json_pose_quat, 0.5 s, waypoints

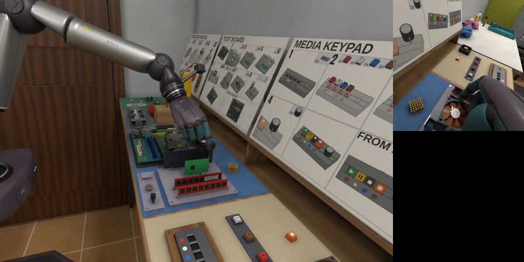R 637 -135 100, 36 2 -93, 9 -100 1, 28, tips 15 17 124, 15 76 125, 6 45 63, -10 43 56, -22 42 51. Base. Camera 404 -673 372, 34 86 -38, 94 -34 6
{"arm": {"position": [0.637, -0.135, 0.100], "rotation": [0.003, -0.982, -0.046, -0.182], "gripper": 0.028, "thumb": [0.015, 0.017, 0.124], "index": [0.015, 0.076, 0.125], "middle": [0.006, 0.045, 0.063], "ring": [-0.010, 0.043, 0.056], "little": [-0.022, 0.042, 0.051]}, "base": [0.000, 0.000, 0.000]}

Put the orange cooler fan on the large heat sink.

{"arm": {"position": [0.604, -0.005, 0.090], "rotation": [-0.002, -0.983, -0.008, -0.185], "gripper": 0.013, "thumb": [0.017, 0.039, 0.119], "index": [0.018, 0.054, 0.120], "middle": [0.006, 0.044, 0.063], "ring": [-0.010, 0.044, 0.056]}}
